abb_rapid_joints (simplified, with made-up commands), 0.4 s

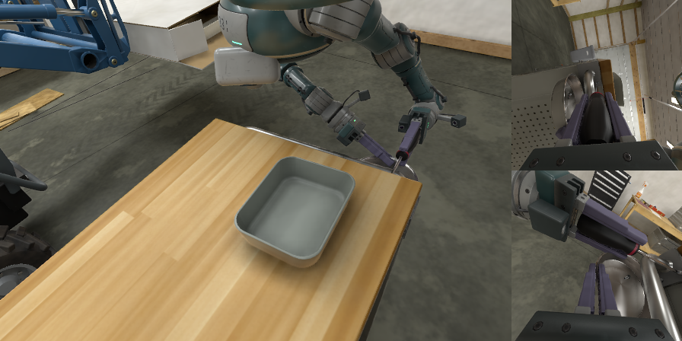R joints -21 -9 -80 81 20 -37 105, -100 270 843, -28 82 -50, 80 49 35, 5. L joints -59 -12 46 42 -11 108 -65, -87 311 898, 92 40 1, 3 -8 100, 32. Torso joints 593. Camera 419 609 1395, -30 -66 -69, -84 53 -14
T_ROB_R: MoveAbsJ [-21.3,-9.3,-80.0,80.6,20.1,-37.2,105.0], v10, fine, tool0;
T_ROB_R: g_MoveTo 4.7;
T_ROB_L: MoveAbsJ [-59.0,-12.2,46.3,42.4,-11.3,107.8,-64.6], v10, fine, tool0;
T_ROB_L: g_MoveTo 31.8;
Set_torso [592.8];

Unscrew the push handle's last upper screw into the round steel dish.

T_ROB_R: MoveAbsJ [-21.3,-9.2,-80.1,80.9,19.9,-37.1,104.9], v10, fine, tool0;
T_ROB_R: g_MoveTo 0.5;
T_ROB_L: MoveAbsJ [-60.9,-13.4,45.5,46.1,-10.7,105.9,-118.6], v40, fine, tool0;
T_ROB_L: g_MoveTo 0.0;
